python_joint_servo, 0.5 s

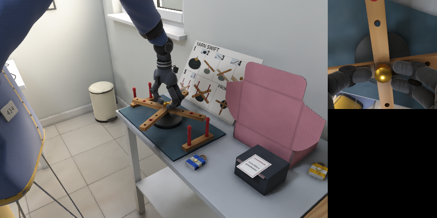R joints 138 -8 -140 106 -26 33 -102, 680 135 87, 0 -1 -100, 55 -84 1, 31, tips 0 -28 158, 15 26 160, -15 26 160. Torso joints 517. Base. Camera 462 -778 617, 19 84 -50, 97 -25 -4
arm.servo_j([2.405, -0.135, -2.450, 1.844, -0.447, 0.579, -1.789])
arm.gripper.move(0.031)
arm.move_thumb(0.000, -0.028, 0.158)
arm.move_index(0.015, 0.026, 0.160)
arm.move_middle(-0.015, 0.026, 0.160)
torso.move(0.517)
base.move(0.000, 0.000, 0.000)

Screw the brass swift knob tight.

arm.servo_j([2.419, -0.147, -2.474, 1.848, -0.402, 0.583, -2.542])
arm.move_thumb(0.000, -0.029, 0.159)
arm.move_index(0.015, 0.025, 0.160)
arm.move_middle(-0.015, 0.026, 0.159)
